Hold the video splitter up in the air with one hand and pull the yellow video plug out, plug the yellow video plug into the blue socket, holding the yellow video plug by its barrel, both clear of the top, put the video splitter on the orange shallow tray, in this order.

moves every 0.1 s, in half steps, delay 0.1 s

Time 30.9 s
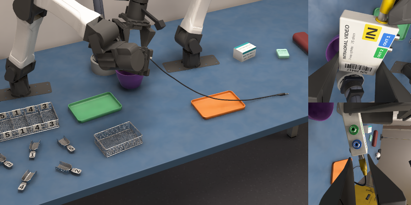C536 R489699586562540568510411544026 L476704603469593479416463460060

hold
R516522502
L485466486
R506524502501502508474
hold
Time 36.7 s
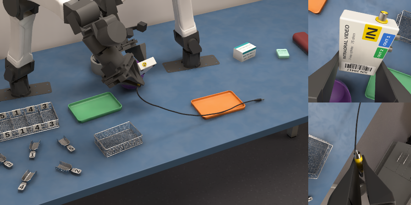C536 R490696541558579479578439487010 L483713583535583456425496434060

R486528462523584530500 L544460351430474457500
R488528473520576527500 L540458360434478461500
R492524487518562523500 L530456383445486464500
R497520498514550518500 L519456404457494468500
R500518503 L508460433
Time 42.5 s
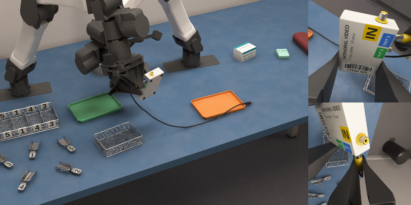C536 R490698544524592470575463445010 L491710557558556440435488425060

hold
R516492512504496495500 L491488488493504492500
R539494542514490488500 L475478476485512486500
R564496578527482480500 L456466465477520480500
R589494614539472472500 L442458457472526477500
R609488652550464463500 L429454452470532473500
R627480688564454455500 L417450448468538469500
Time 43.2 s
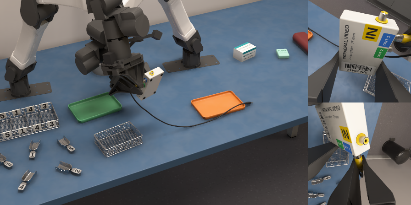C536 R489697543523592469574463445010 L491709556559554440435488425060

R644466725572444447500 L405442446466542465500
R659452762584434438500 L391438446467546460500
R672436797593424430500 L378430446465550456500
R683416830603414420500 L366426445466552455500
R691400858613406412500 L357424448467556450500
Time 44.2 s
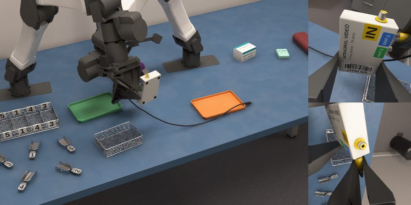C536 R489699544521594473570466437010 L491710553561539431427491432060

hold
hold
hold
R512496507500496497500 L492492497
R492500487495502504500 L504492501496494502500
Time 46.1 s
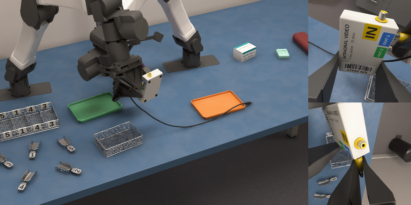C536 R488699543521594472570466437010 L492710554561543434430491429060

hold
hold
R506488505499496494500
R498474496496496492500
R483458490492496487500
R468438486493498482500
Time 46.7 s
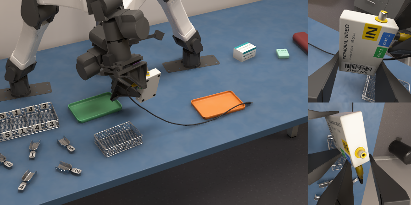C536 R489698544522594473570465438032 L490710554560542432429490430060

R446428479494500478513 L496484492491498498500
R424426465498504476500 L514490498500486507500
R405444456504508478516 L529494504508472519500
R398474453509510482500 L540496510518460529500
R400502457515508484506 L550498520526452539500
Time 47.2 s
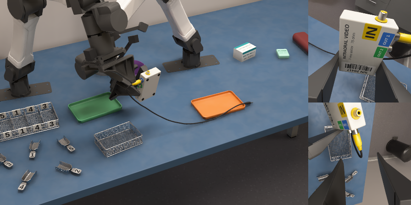C536 R478690538529591471564459435056 L491709553561545435432487428060

R408516463516506485500 L558498529530446550500
R420514470515504484505 L563504540534442555500
R431504478512502481500 L562514544536442559500
R441496486507502480503 L558524543532442567500
R446490489504502481500 L553532540526444572500
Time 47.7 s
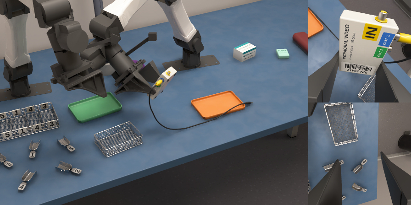C536 R460696530530593479556465425070 L500709555559570461460483410060

R452488494502502481500 L551534536520448577500
R459490494500500483500 L550530533516454579500
R465490496499500484504 L553530532510458580500
R473492500501498486500 L555536534507458580500
R477490500500498487500 L556540535503460580500
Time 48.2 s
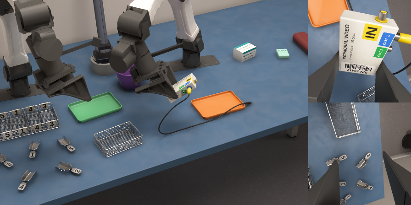C536 R451696528535592481550465421074 L513716560535593486496486401060

R480490503498498489500 L558540533497462580500
R485490504497498490500 L559538534490464577500
R488488503 L562532537485468574500
L561528536479472564500
R493488502 L556522529479480554500
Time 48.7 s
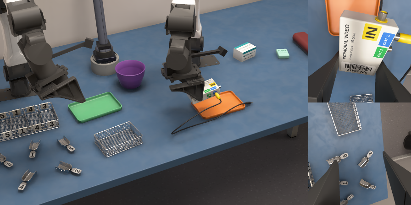C536 R448697528537591482548465420074 L529725570499600492530493405060

L544516521479488542500
L531510508480496530500
R498488503496498495500 L516502499483502520500
R498488503
L496492489487506508500
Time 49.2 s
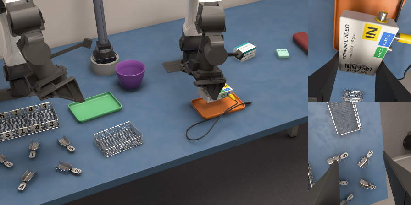C536 R447697528538591482548464420074 L538729576481597485542494409060

hold
hold
hold
L499492494
hold
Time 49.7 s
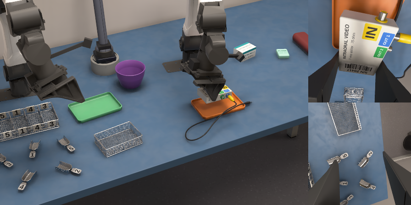C536 R447697528538591482548464420074 L538729575478596483541494409060

hold
hold
hold
hold
hold
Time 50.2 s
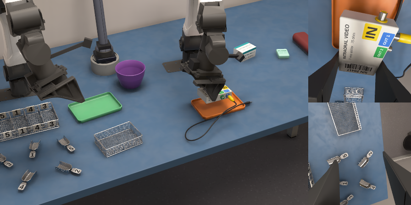C536 R447697528538591482548464420074 L538729575478596483541493409060

hold
hold
hold
hold
hold
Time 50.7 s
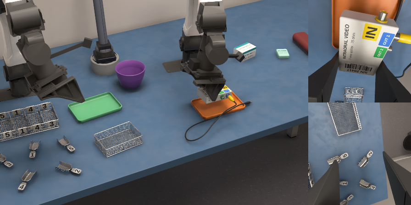C536 R447697528538591482548464420074 L538729575478596483541493409060

hold
hold
hold
hold
hold
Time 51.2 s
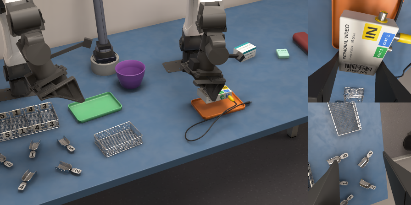C536 R447697528538591482548464420074 L538729575478596483541493409060

hold
hold
hold
hold
L501504498497504500500
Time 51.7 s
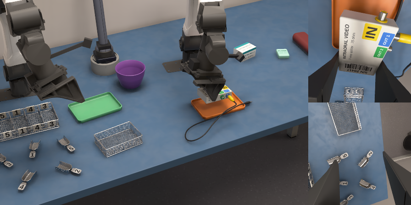C536 R447697528538591482548464420074 L538729575478596483541493409060

L504514501500504500500
L506524505502506501500
L509534512504506501500
L509540514504508501500
L508544513
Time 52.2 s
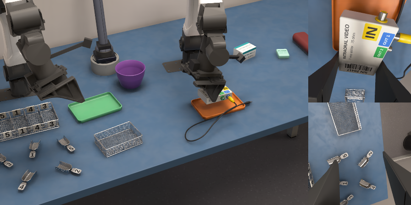C536 R447697528538591482548464420074 L538731576478596484540494408060

L505544506503506502500
L503542500
L502540494499504502500
L500536493
L500532493
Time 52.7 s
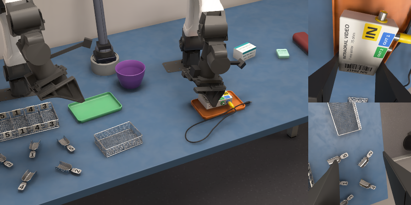C536 R447697528538591482548464420074 L539737578478597488538497407060

L500526493
hold
hold
hold
hold
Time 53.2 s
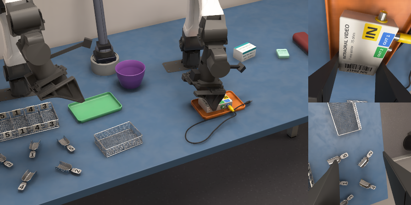C536 R447697528538591482548464420074 L539740577478597487538496407060

hold
L500512500502502501513
hold
hold
hold
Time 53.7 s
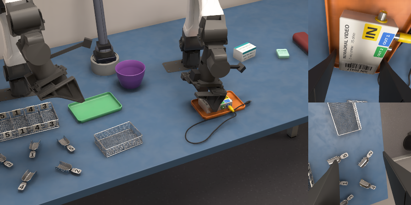C536 R447697528538591482548464420074 L539740577478597487538496407073

L500508500
L499492504
L498474509
L498454513
L496434519496502502500
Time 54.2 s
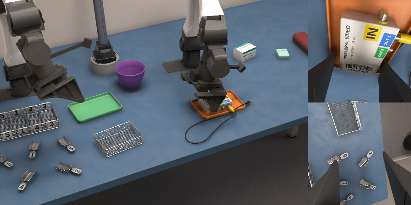C536 R447697528538591482548464420074 L539740578478597488538497407073

L494412531487502500500
L491400548478502499500
L487394570471502498500
L487402588470502497500
L486424592476504499500
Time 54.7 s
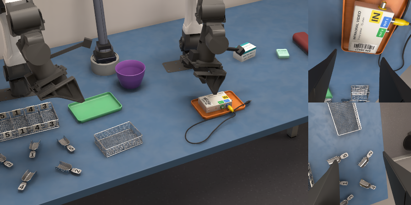C536 R447697528538591482548464420074 L538724582479595475537484409073

L486448582483504500500
L490474557
L491496538
hold
hold
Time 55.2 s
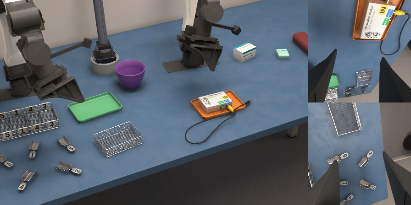C536 R447697528538591482548464420074 L537713592481591463536472411073

hold
hold
hold
hold
hold
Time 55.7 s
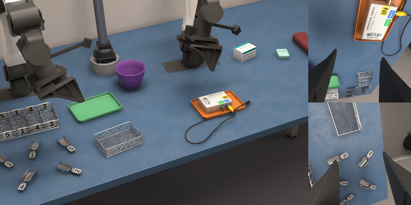C536 R447697528538591482548464420074 L537714592481591464536472411073

hold
hold
hold
hold
hold
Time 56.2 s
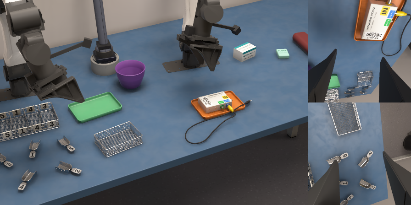C536 R447697528538591482548464420074 L537714592481591464536472411073

hold
hold
hold
hold
hold
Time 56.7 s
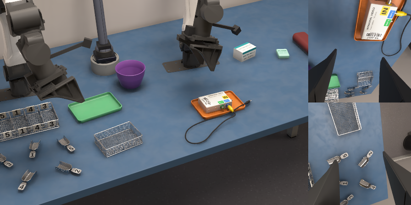C536 R447697528538591482548464420074 L537714592481591464536472411073

done
